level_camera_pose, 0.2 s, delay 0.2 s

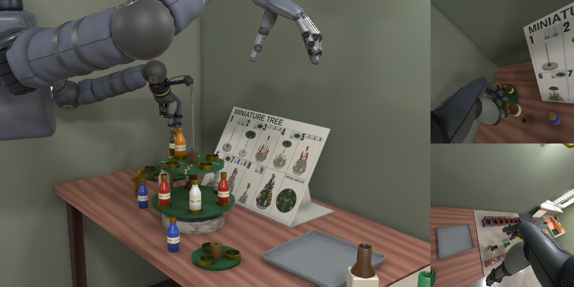R 137 115 1091, 0 100 0, 100 0 -9, 96, tips 15 -12 123, 21 106 124, 4 106 125, -13 107 122, -28 104 102. L -138 415 1748, 1 100 -1, -27 0 -96, 9, tips 15 -36 124, 24 -60 126, 6 -59 125, -10 -43 56, -22 -42 51. Base. Camera 1409, 0 26 97, 100 0 0
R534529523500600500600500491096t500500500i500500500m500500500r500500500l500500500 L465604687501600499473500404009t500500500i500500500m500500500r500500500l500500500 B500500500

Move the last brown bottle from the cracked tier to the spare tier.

L453616708501600499522499403000t501488496i498506498m500505497
